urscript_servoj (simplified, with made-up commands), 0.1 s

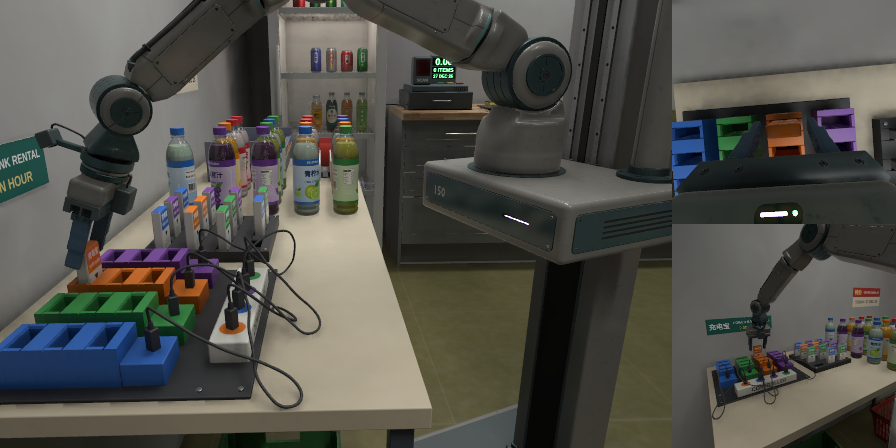R joints 12 60 10 71 -25 32 32, 766 -105 96, 33 -13 -94, -37 -93 0, 64. Torso joints 591. Base. Camera 706 685 357, -38 -87 -30, -92 40 0
servoj([0.2136, 1.0406, 0.1680, 1.2372, -0.4279, 0.5555, 0.5578])
rq_move(105)
set_torso([0.591])
set_base([0.000, 0.000, 0.0000])

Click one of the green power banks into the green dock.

servoj([0.2453, 0.9709, 0.2089, 1.2660, -0.4432, 0.6046, 0.5528])
